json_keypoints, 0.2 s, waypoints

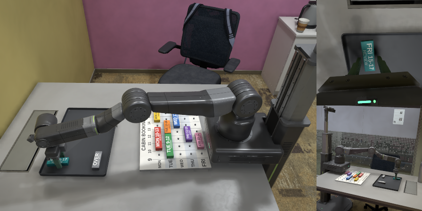R 839 103 22, -1 0 -100, 8 -100 0, 48. Base. Camera 400 793 932, 0 -77 -64, -100 -1 1
{"arm": {"points": [839.7, 102.9, 142.5, 836.4, 136.6, 22.4, 841.8, 68.7, 22.5]}, "base": [0.0, 0.0, 0.000]}

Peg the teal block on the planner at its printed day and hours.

{"arm": {"points": [839.4, 102.1, 140.4, 837.2, 122.4, 20.4, 840.5, 81.4, 20.5]}, "base": [-0.2, 0.0, 0.000]}
